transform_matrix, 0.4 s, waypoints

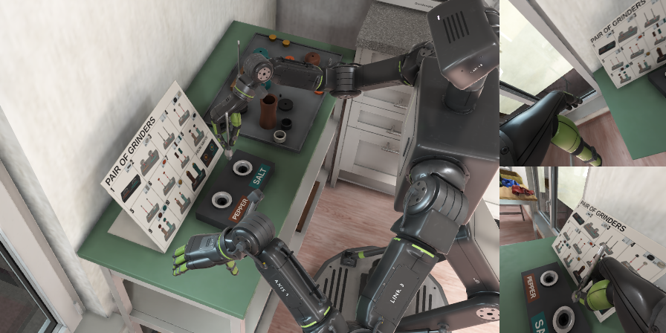R 549 -53 936, -17 33 -93, 89 46 1, 0, tips 15 39 124, 16 56 125, 7 45 62, -10 42 56, -22 42 51. L 475 369 1025, 0 0 -100, -100 0 0, 96, tips 15 12 123, 21 -106 124, 4 -106 125, -13 -107 122, -28 -104 102. Base. Camera 249 897 2085, 15 -60 -78, -97 -24 0
right matrix: -0.432 0.887 -0.166 0.549 0.822 0.463 0.333 -0.053 0.372 0.007 -0.928 0.936; gripper: 0.000; thumb: 0.015 0.039 0.124; index: 0.016 0.056 0.125; middle: 0.007 0.045 0.062; ring: -0.010 0.042 0.056; little: -0.022 0.042 0.051
left matrix: 0.001 -1.000 -0.003 0.475 -1.000 -0.001 -0.002 0.369 0.002 0.003 -1.000 1.025; gripper: 0.096; thumb: 0.015 0.012 0.123; index: 0.021 -0.106 0.124; middle: 0.004 -0.106 0.125; ring: -0.013 -0.107 0.122; little: -0.028 -0.104 0.102
base: 0.000 0.000 0.000

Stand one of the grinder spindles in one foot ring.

right matrix: -0.574 0.787 -0.227 0.541 0.728 0.617 0.298 0.049 0.374 0.006 -0.927 0.912; thumb: 0.015 0.047 0.122; index: 0.017 0.049 0.123; ring: -0.011 0.043 0.056; little: -0.021 0.042 0.051
left matrix: 0.001 -1.000 -0.003 0.475 -1.000 -0.001 -0.003 0.369 0.003 0.003 -1.000 1.025
